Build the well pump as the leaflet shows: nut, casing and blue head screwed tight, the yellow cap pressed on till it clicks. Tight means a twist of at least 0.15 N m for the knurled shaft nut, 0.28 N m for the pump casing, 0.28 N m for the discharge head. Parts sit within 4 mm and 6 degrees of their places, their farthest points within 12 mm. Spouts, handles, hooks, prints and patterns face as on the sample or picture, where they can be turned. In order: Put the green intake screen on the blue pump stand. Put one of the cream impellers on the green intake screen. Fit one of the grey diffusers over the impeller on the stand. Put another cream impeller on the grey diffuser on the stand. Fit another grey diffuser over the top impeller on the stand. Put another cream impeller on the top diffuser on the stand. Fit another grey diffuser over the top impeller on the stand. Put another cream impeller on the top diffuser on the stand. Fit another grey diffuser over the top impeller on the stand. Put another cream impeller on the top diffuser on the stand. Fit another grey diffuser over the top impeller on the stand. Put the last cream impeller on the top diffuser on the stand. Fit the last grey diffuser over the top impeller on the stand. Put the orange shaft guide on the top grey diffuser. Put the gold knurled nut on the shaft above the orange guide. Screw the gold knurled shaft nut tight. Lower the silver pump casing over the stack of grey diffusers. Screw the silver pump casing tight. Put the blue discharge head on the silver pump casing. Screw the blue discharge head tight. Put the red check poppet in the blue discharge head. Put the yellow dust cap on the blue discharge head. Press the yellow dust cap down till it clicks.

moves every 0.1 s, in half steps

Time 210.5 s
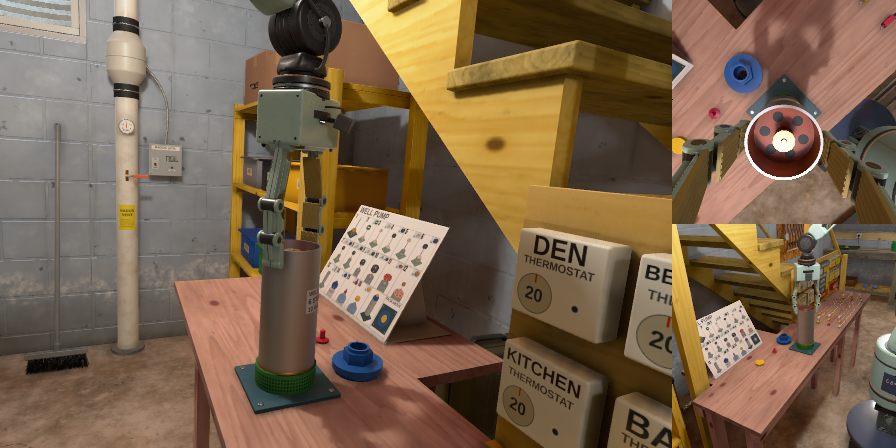C508 R482534419499600499448499414094e412375359

R500500500500590500500
R500500500502560499500
R498500501500532500500
R500500500498512501500
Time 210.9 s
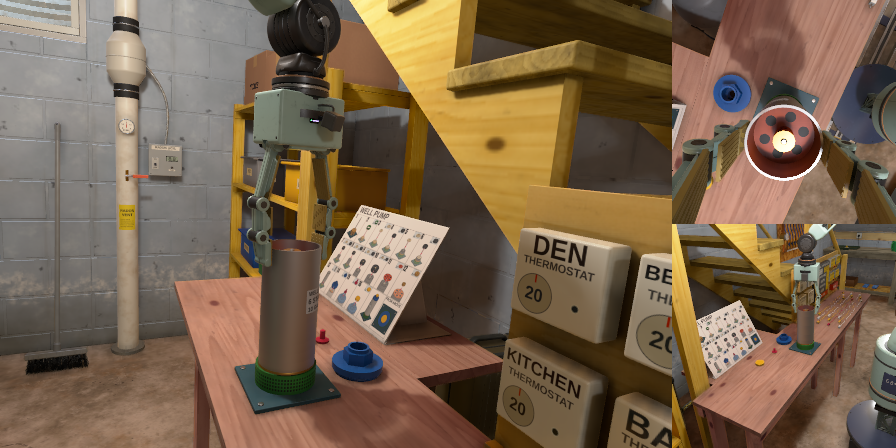C508 R482534418500600500423500436094e412375359

hold
hold
R500500500500524500500
R500500500500540500500
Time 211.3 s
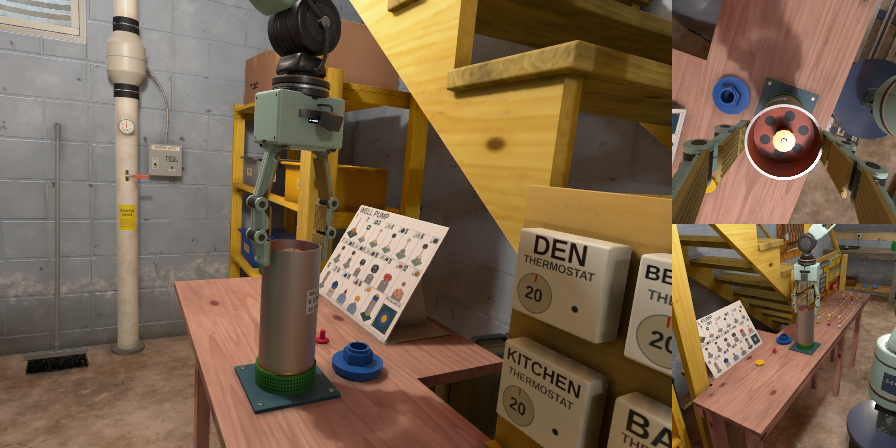C508 R482534418500600500418500443093e412375359

R500500500500534500500
R500500500500518500490
R500500500
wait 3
R500500500500510500517
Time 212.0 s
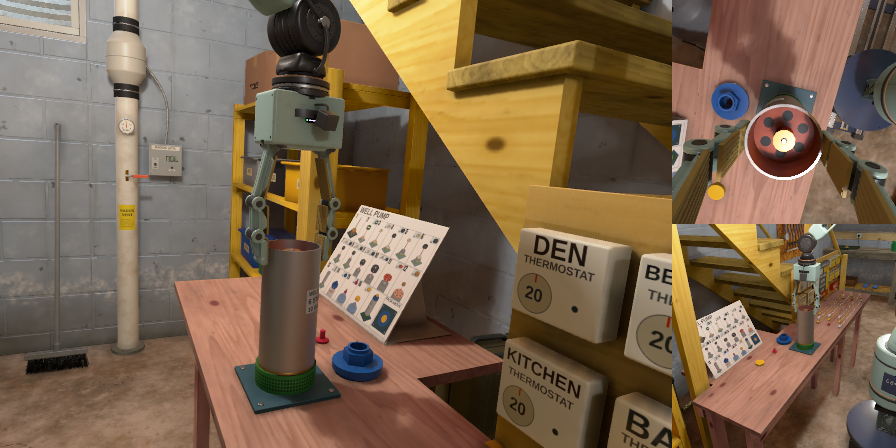C508 R482534418500600500414500448094e412375359

hold
hold
R500500500500510500500
hold
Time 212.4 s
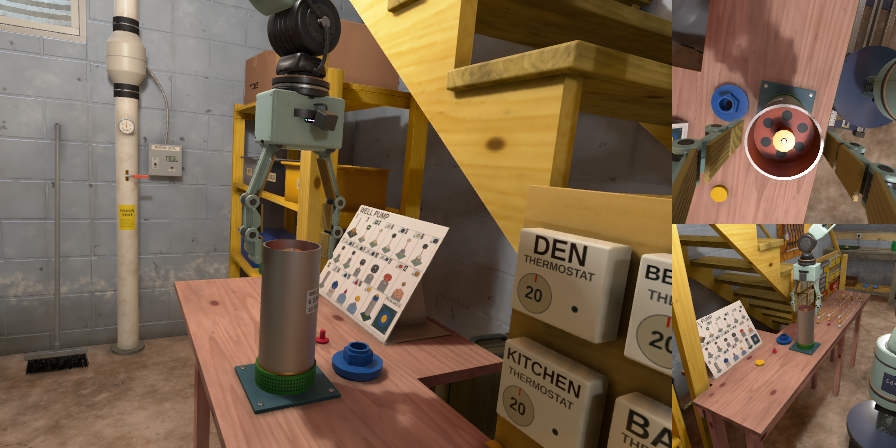C508 R482534418500600500413500452111e412375359

hold
hold
hold
R500476500
R502450499500498500500
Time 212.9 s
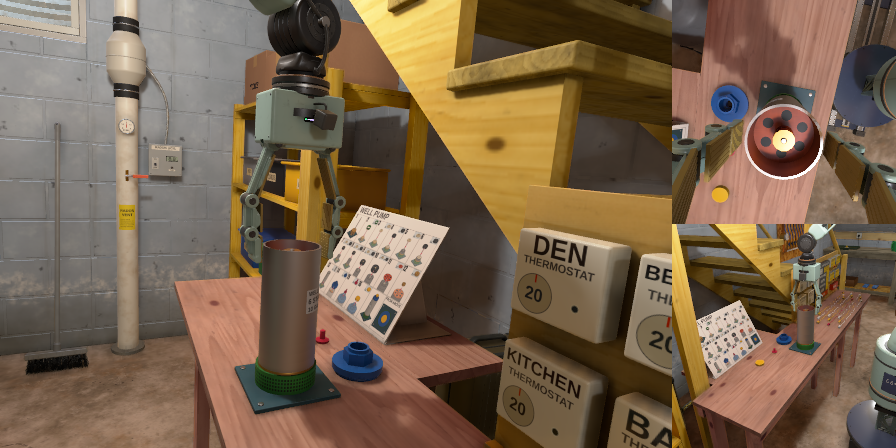C508 R482533419500600500412500452111e411375359

R505430502500488500500
R515434508500474500460
R525460514500452500460
R534492516498432501460
